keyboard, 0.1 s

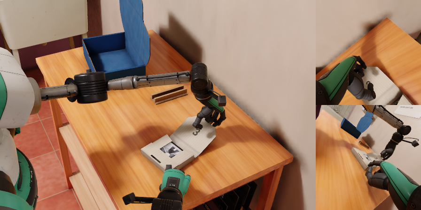R 43 919 756, 8 91 40, 17 -41 90, 0, tips 32 78 95, 29 110 121, 5 40 64, -10 38 59, -22 37 54. L 164 872 973, -28 95 -16, -81 -32 -50, 30, tips 16 -16 107, 16 -80 107, 6 -44 74, -10 -41 66, -21 -39 60. Camera 924, 0 62 78, 100 0 0

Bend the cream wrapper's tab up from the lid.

L> a7 r10 s7 i1 l2 x2
